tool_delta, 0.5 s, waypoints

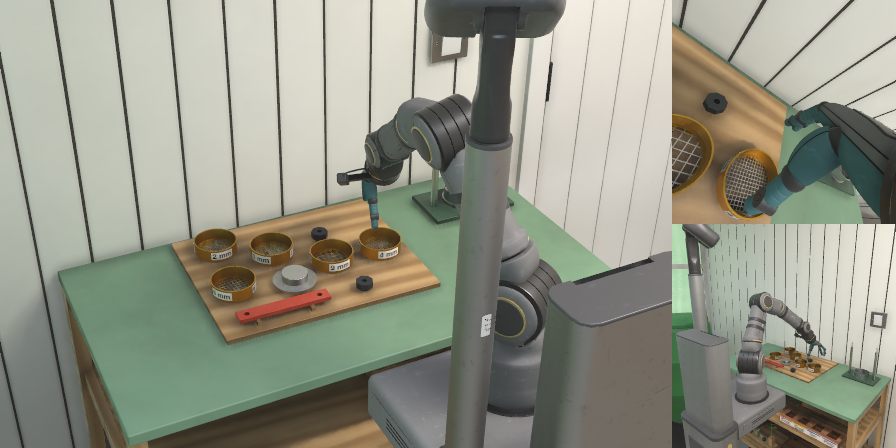R 61 1005 1658, 0 100 0, -10 0 100, 81, tips 13 -15 101, 18 91 104, 3 94 103. Base. Camera 1096, 0 53 85, 100 1 0

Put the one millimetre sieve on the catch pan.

R639491511500500494500t500500500i500503498m500500500 B500500500
